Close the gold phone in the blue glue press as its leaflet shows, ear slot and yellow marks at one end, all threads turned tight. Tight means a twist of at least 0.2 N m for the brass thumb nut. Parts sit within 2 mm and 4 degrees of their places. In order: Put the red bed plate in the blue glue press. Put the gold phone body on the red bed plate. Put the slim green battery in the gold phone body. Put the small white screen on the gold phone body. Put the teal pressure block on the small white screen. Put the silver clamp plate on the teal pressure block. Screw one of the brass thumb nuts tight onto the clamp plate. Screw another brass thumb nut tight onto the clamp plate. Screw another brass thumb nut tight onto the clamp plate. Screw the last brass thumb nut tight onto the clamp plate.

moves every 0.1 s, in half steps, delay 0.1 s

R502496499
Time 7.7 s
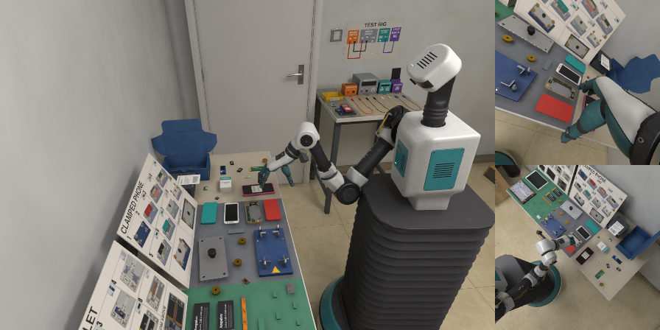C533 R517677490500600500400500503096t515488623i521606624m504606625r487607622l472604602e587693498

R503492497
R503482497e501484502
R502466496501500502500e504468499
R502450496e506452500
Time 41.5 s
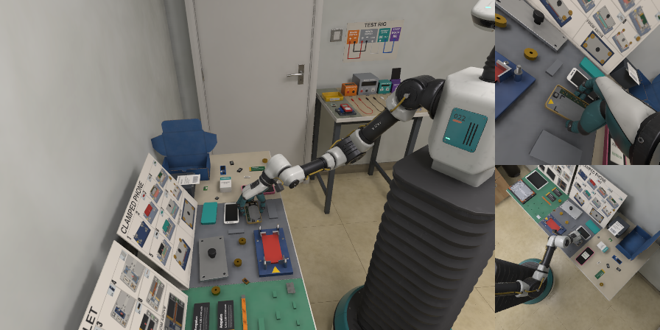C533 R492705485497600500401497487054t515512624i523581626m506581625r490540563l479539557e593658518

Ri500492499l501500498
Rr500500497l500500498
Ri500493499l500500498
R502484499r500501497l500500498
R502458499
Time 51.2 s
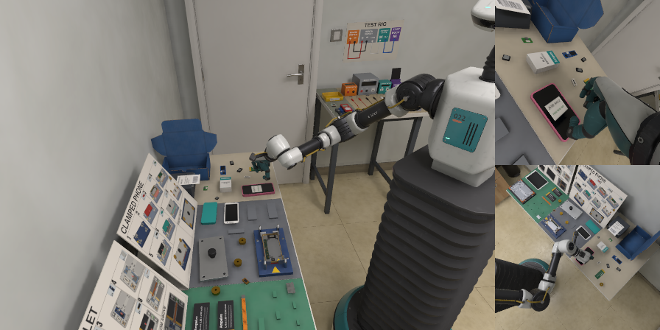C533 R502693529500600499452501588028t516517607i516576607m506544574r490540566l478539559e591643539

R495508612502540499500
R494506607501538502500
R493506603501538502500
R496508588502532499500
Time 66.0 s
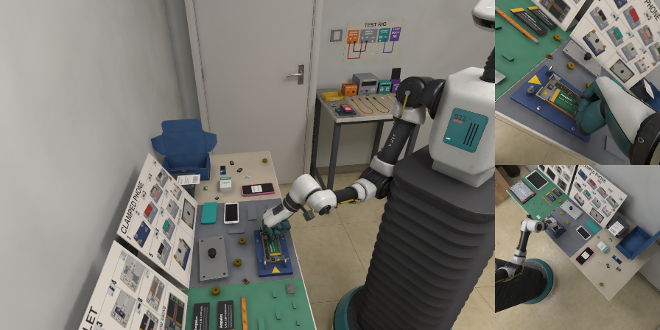C533 R512699440500600499401500487000t521544581i517548625m506544574r490540566l477539560e607669477

R503500497
R505498496
hold
R505498496
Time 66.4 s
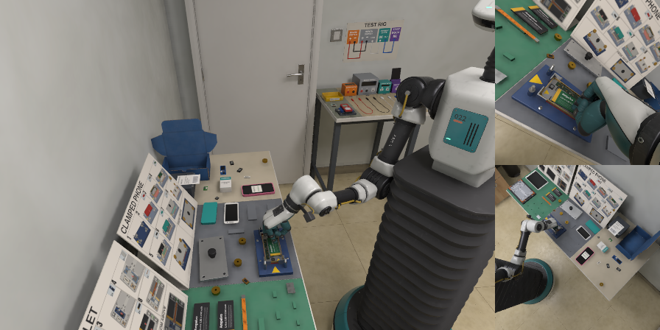C533 R512699439500600499401500487000t521544581i517548625m506544574r490540566l477539560e607669476

hold
R506498498
hold
Ri499500500
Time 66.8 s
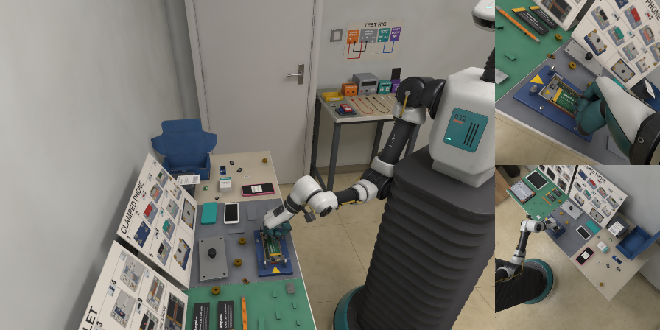C533 R513699439500600499401500487000t521544581i517548625m506544574r490540566l477539560e607669476

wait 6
R502500499
R502502499
R503502497
R505502496
hold
R506502495
hold
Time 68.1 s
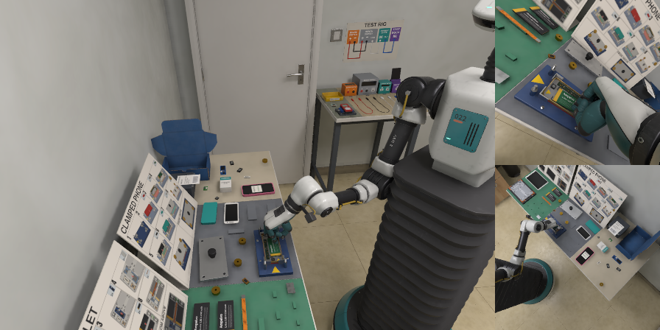C533 R513699439500600499401499487000t521544581i517548624m506544574r490540566l477539560e608669476

R507502496
hold
hold
R502500499
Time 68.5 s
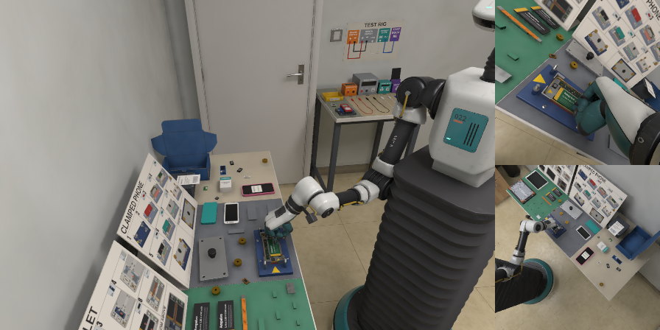C533 R513700438500600499401500487000t521544581i517548625m506544574r490540566l477539560e608669475

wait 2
R502484499
R502466499
R502452499
R502454499
R502464499
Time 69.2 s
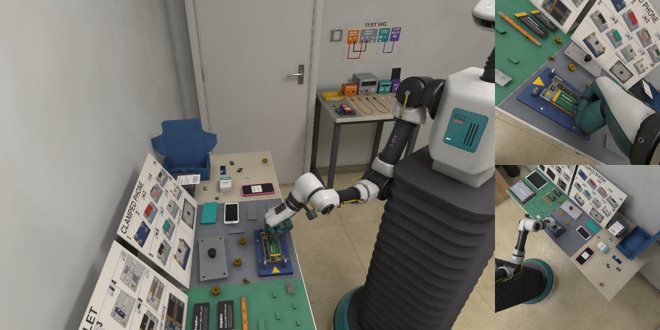C533 R514694438500600499401500487000t521544581i517548625m506544574r490540566l477539560e607669474

R502476499
R503486500
hold
hold
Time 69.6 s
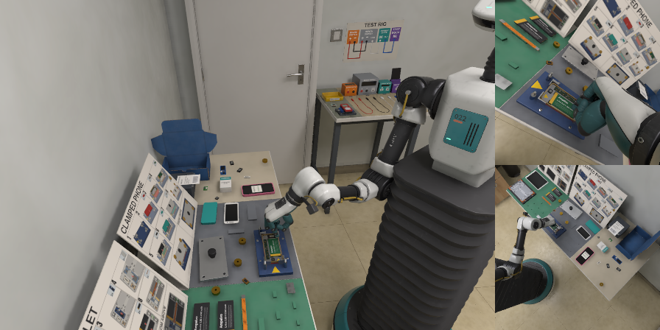C533 R514690439500600499401500487000t521544581i517548625m506544574r490540566l477539560e606668474

R502498499
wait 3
Rt499500502i500503501
Rt499498517i499517504m500501511
Rt497481537i501535504m499513533
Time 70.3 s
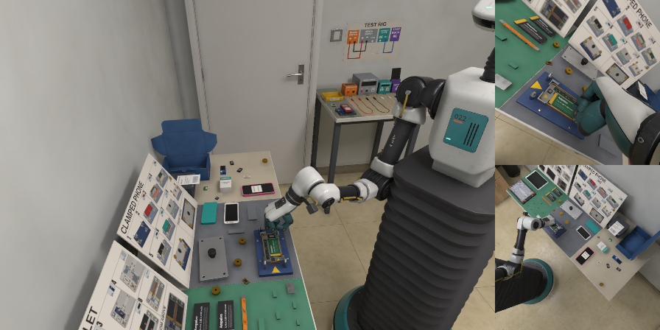C533 R514690438500600499401500487000t521544586i517554626m506544578r490540566l477539560e606668474

Rt495458539i503545500m499543546l501500500
Rt495449522i505537496m501557535
Ri506524495m502539514
Rm501523502
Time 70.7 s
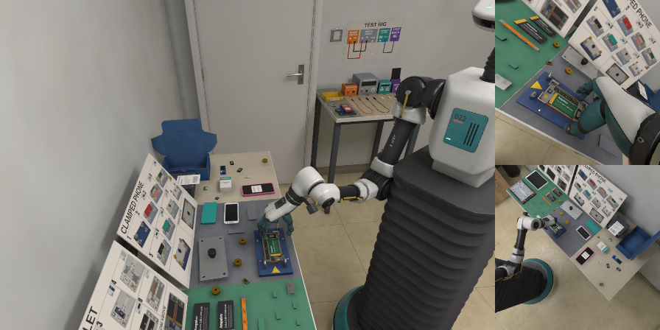C533 R514690438500600499401500487089t515494624i521599626m506596626r490540566l478539560e606668474

Rt500494499m500510500
hold
hold
hold
R495482507t500511501i500489500m500488499
